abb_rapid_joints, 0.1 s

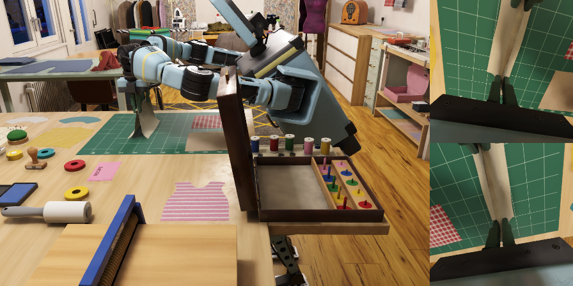R joints 139 -5 -90 44 101 -101 -34, 617 13 109, 0 -1 -100, 99 -12 0, 7. L joints 137 19 -86 62 98 -102 -53, 632 144 108, 0 -2 -100, -99 12 0, 6. Torso joints 295. Base. Camera 384 1463 523, -3 -92 -40, -100 5 -3
T_ROB_R: MoveAbsJ [139.5,-4.7,-89.9,43.9,101.0,-100.8,-33.7], vmax, fine, tool0;
T_ROB_R: g_MoveTo 6.6;
T_ROB_L: MoveAbsJ [137.0,19.2,-86.0,62.1,97.9,-102.4,-52.6], vmax, fine, tool0;
T_ROB_L: g_MoveTo 6.3;
Set_torso [295.2];
Set_base [0.0,0.0,0.0];

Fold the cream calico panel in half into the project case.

T_ROB_R: MoveAbsJ [140.7,-5.9,-89.2,41.2,101.1,-102.4,-35.0], vmax, fine, tool0;
T_ROB_L: MoveAbsJ [138.2,18.5,-85.4,60.5,98.2,-104.0,-53.2], vmax, fine, tool0;
T_ROB_L: g_MoveTo 6.2;
